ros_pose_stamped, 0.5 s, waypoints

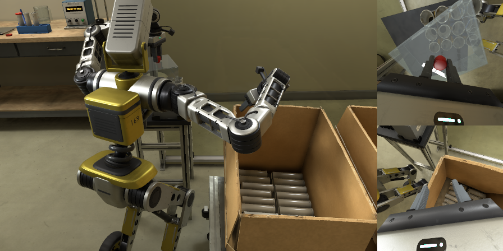R 266 -391 914, 34 55 -76, 85 -53 0, 58. L 448 141 988, 0 0 -100, -100 0 0, 29. Base. Camera -796 -694 1483, 75 41 -51, 46 -89 -4
right_pose: {position: {x: 0.2664, y: -0.3913, z: 0.9136}, orientation: {x: -0.822, y: -0.453, z: -0.302, w: 0.168}}
right_gripper: {position: 0.0583}
left_pose: {position: {x: 0.4485, y: 0.1412, z: 0.9875}, orientation: {x: -0.708, y: 0.706, z: -0.001, w: 0.001}}
left_gripper: {position: 0.0289}
base: {forward: 0.0000, left: 0.0000, turn_left: 0.000}

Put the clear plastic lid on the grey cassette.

right_pose: {position: {x: 0.2662, y: -0.3913, z: 0.9137}, orientation: {x: -0.822, y: -0.453, z: -0.302, w: 0.168}}
left_pose: {position: {x: 0.4233, y: 0.0766, z: 0.9866}, orientation: {x: -0.575, y: 0.818, z: -0.002, w: -0.001}}
left_gripper: {position: 0.0183}
